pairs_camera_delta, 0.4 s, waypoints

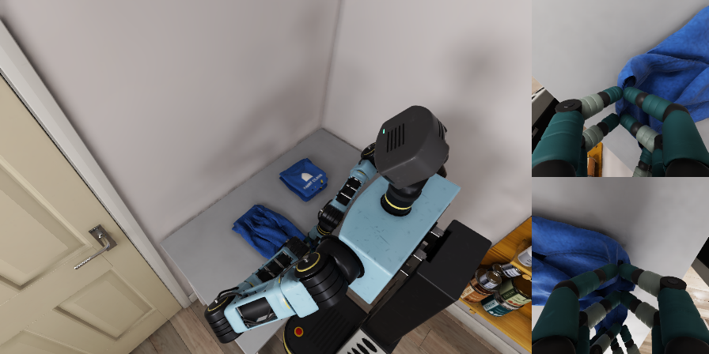R 194 286 1174, -17 67 73, 79 53 -30, 0, tips 18 -10 129, 19 6 128, -19 5 128, -19 -5 128. L 114 353 1122, 6 53 84, -27 -80 53, 0, tips 18 10 129, 19 -5 128, -19 -8 128, -19 7 129. Base. Camera 1146, -2 -65 -76

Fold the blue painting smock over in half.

R: position x=-1 y=-4 z=-3 rotation rx=-0.1 ry=+0.2 rz=+0.0 thumb thumb_x=+0 thumb_y=+16 thumb_z=-8 index index_x=+0 index_y=-23 index_z=-14 middle middle_x=+0 middle_y=-23 middle_z=-14 ring ring_x=+0 ring_y=+23 ring_z=-15 | L: position x=-1 y=-5 z=-3 rotation rx=-0.1 ry=-0.3 rz=-0.6 thumb thumb_x=+0 thumb_y=-16 thumb_z=-8 index index_x=+0 index_y=+23 index_z=-15 middle middle_x=+0 middle_y=+26 middle_z=-15 ring ring_x=+0 ring_y=-25 ring_z=-15 | base forward=+0 left=+0 turn_left=+0.0
